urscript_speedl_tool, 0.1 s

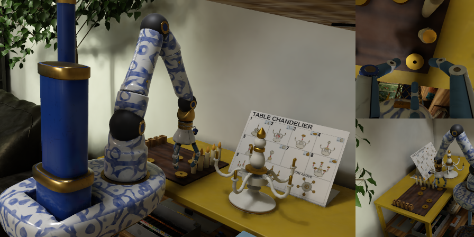R 55 511 1286, 0 100 0, 48 0 -88, 68, tips 0 -42 147, 36 21 147, -36 21 147. Base. Camera 582, 2 25 97, 100 -7 0

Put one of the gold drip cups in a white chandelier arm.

speedl(in_tool([-0.001, -0.001, 0.013, -0.03, -0.02, -0.05]), a=5)
rq_move(133)
set_thumb([0.000, 0.000, 0.000])
set_index([0.000, 0.000, 0.000])
set_middle([0.000, 0.000, 0.000])
set_base([0.000, 0.000, 0.00])
